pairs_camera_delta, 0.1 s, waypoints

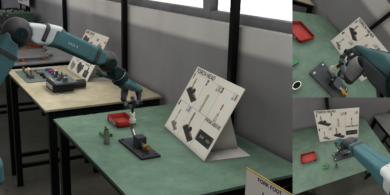R -55 47 1910, 0 96 27, 83 -14 53, 0, tips 14 40 104, 24 59 109, 6 44 69. Camera 693, 1 -97 -26

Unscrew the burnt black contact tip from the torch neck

position x=-1 y=+1 z=+0 rotation rx=-0.7 ry=-0.7 rz=+0.4 thumb thumb_x=-2 thumb_y=+5 thumb_z=-1 index index_x=+1 index_y=-7 index_z=-2 middle middle_x=+0 middle_y=+0 middle_z=-1
